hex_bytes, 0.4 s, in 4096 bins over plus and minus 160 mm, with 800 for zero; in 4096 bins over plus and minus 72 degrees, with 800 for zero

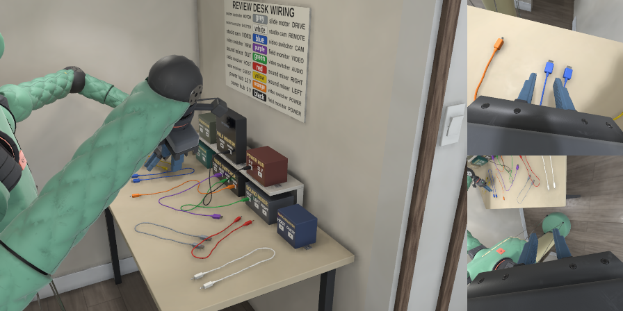R -128 344 811, -15 85 50, 51 50 -70, 30. L -398 820 1839, -63 72 -29, -41 1 91, 34. Base. Camera 890, -1 39 92, 100 1 0

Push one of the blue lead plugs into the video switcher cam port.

7F57F97FC800800800BA47C28428207B4822852B15800800800
